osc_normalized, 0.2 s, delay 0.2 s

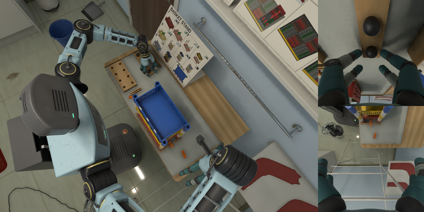R 437 -310 450, 0 0 -100, 98 17 0, 112, tips 19 -86 119, 19 86 119, -19 87 118, -19 -86 119. L 479 297 41, 6 -37 -93, 99 17 0, 34, tips 19 25 131, 19 -25 131, -19 -26 131, -19 25 131. Base. Camera 271 -231 1066, 16 27 -95, 92 -39 4

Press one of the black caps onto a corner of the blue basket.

[0.000, 0.000, 0.000, 0.000, 0.000, 0.000, -1.00, 0.000, 0.000, 0.000, 0.000, 0.000, 0.000, 0.000, 0.000, 0.000, 0.000, 0.000, 0.000, 0.000, 0.000, 0.000, 0.000, 0.000, 0.000, 0.67, 0.000, 0.000, -0.003, 0.000, 0.011, -0.006, 0.000, 0.008, -0.006, 0.000, -0.005, -0.006, 0.000, 0.000, 0.000]
